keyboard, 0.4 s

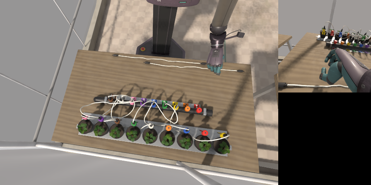R 393 843 396, 37 86 -34, -43 -16 -89, 10, tips 17 29 107, 18 65 108, 6 44 74, -10 40 66, -22 39 60. Base. Camera 909, -7 95 32, 100 7 0

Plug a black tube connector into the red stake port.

> d72 f14 w21 i8 q11 j3 x1
